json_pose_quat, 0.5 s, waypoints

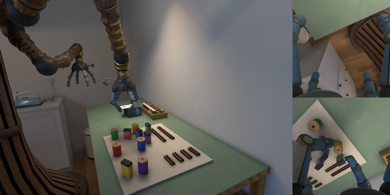R 427 -484 155, 3 4 -100, 97 -23 2, 49, tips 0 -34 178, 146 0 157, 0 34 179, -146 0 158. L 447 139 252, 0 0 -100, 0 -100 0, 195, tips 0 110 179, 110 0 179, 0 -110 179, -110 0 179. Base. Camera -55 -1157 409, 67 70 -24, 71 -70 -5
{"right": {"position": [0.427, -0.484, 0.155], "rotation": [0.007, -0.783, -0.622, -0.025], "gripper": 0.049, "thumb": [0.000, -0.034, 0.178], "index": [0.146, 0.000, 0.157], "middle": [0.000, 0.034, 0.179], "ring": [-0.146, 0.000, 0.158]}, "left": {"position": [0.447, 0.139, 0.252], "rotation": [0.001, -1.000, 0.000, 0.001], "gripper": 0.195, "thumb": [0.000, 0.110, 0.179], "index": [0.110, 0.000, 0.179], "middle": [0.000, -0.110, 0.179], "ring": [-0.110, 0.000, 0.179]}, "base": [0.000, 0.000, 0.000]}

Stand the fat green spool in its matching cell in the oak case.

{"right": {"position": [0.339, -0.495, 0.115], "rotation": [-0.001, -0.766, -0.642, 0.001], "ring": [-0.145, 0.000, 0.158]}, "left": {"rotation": [0.001, -1.000, 0.000, 0.000]}}
